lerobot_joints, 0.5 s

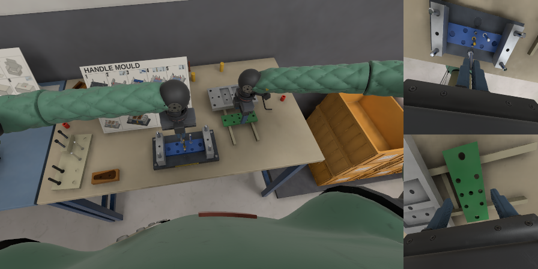R joints 64 55 -97 111 -116 70 -30, 633 -271 909, 1 0 -100, -100 -4 -1, 74. L joints 62 33 -90 127 62 -92 93, 501 7 1026, 0 1 -100, 0 -100 -1, 6. Torso joints 912. Base. Head -9 60. Camera 131 -13 1654, 49 -8 -87, -15 -99 0
{"right_j1.pos": 63.9, "right_j2.pos": 54.9, "right_j3.pos": -96.8, "right_j4.pos": 111.4, "right_j5.pos": -116.2, "right_j6.pos": 69.7, "right_j7.pos": -29.9, "right_grip.pos": 67, "left_j1.pos": 62.1, "left_j2.pos": 33.3, "left_j3.pos": -90.1, "left_j4.pos": 127.1, "left_j5.pos": 61.8, "left_j6.pos": -92.0, "left_j7.pos": 93.1, "left_grip.pos": 6, "t1.pos": 912.5, "forward.pos": 0.0, "left.pos": 0.0, "turn_left.pos": 0.0, "pan.pos": -8.8, "tilt.pos": 59.6}

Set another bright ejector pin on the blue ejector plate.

{"right_j1.pos": 63.9, "right_j2.pos": 54.8, "right_j3.pos": -96.8, "right_j4.pos": 111.5, "right_j5.pos": -116.3, "right_j6.pos": 69.8, "right_j7.pos": -29.8, "right_grip.pos": 67, "left_j1.pos": 58.5, "left_j2.pos": 28.9, "left_j3.pos": -93.2, "left_j4.pos": 120.9, "left_j5.pos": 56.4, "left_j6.pos": -88.7, "left_j7.pos": 93.0, "left_grip.pos": 0, "t1.pos": 913.0, "forward.pos": 0.0, "left.pos": 0.0, "turn_left.pos": 0.0, "pan.pos": -8.8, "tilt.pos": 59.6}
